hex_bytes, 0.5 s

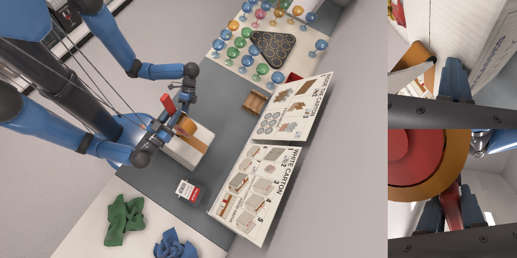R -25 668 299, 54 -10 84, -78 33 54, 26. L 14 856 357, -13 66 -74, 40 72 57, 0. Base. Camera 1105, 7 94 32, 100 -7 0

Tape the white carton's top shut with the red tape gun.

756B658117C07F858EFFF800800800800800800FFF800800800
